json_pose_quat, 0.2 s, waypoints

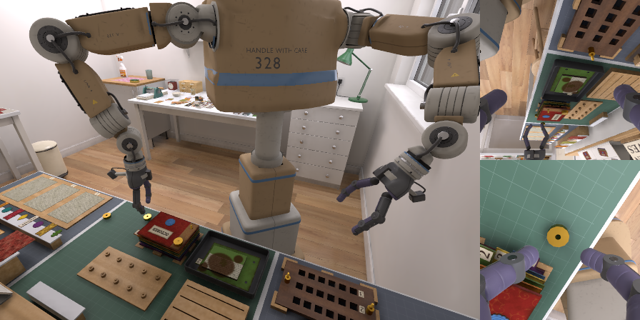R 73 -467 61, 0 0 -100, -97 26 0, 36, tips 0 -27 146, 0 26 146. L 413 35 196, -21 -53 -82, 93 -37 0, 95, tips 0 56 146, 0 -55 147. Base. Camera 735 -343 560, -84 26 -48, 29 96 1
{"right": {"position": [0.073, -0.467, 0.061], "rotation": [0.003, -0.608, 0.794, 0.000], "gripper": 0.036, "thumb": [0.000, -0.027, 0.146], "index": [0.000, 0.026, 0.146]}, "left": {"position": [0.413, 0.035, 0.196], "rotation": [0.170, 0.791, 0.533, -0.248], "gripper": 0.095, "thumb": [0.000, 0.056, 0.146], "index": [0.000, -0.055, 0.147]}, "base": [0.000, 0.000, 0.000]}

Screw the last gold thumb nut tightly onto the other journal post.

{"right": {"position": [0.074, -0.467, 0.061], "gripper": 0.037}, "left": {"index": [0.000, -0.056, 0.147]}}
